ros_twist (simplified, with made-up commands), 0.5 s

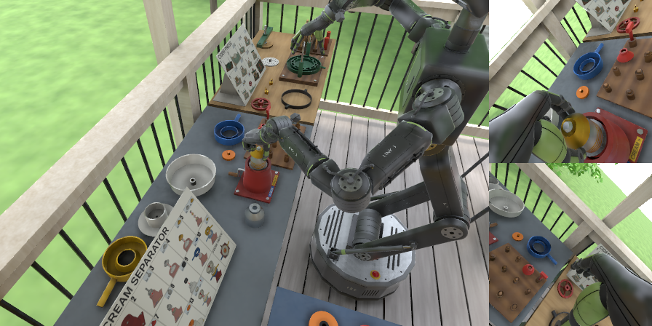R 478 -177 391, -1 0 -100, 96 26 -1, 96, tips 15 -12 123, 21 106 124, 4 106 125, -13 107 122, -28 104 102. L 525 248 183, 0 -1 -100, -90 43 -1, 54, tips 15 -12 124, 24 -82 125, 6 -81 126, -10 -40 65, -22 -39 59. Base. Camera 248 1006 964, 28 -64 -72, -92 -39 -1

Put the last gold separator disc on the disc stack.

right_twist: {linear: {x: 0.000, y: 0.000, z: 0.000}, angular: {x: 0.00, y: 0.00, z: 0.00}}
right_gripper: {position: 0.096}
right_thumb: {thumb_x: 0.000, thumb_y: 0.000, thumb_z: 0.000}
right_index: {index_x: 0.000, index_y: 0.000, index_z: 0.000}
right_middle: {middle_x: 0.000, middle_y: 0.000, middle_z: 0.000}
right_ring: {ring_x: 0.000, ring_y: 0.000, ring_z: 0.000}
right_little: {little_x: 0.000, little_y: 0.000, little_z: 0.000}
left_twist: {linear: {x: -0.001, y: 0.000, z: -0.036}, angular: {x: 0.00, y: 0.00, z: 0.00}}
left_gripper: {position: 0.053}
left_thumb: {thumb_x: 0.000, thumb_y: 0.000, thumb_z: 0.000}
left_index: {index_x: 0.000, index_y: 0.000, index_z: 0.000}
left_middle: {middle_x: 0.000, middle_y: 0.000, middle_z: 0.000}
left_ring: {ring_x: 0.000, ring_y: 0.000, ring_z: 0.000}
left_little: {little_x: 0.000, little_y: 0.000, little_z: 0.000}
cmd_vel: {linear: {x: 0.000, y: 0.000}, angular: {z: 0.000}}
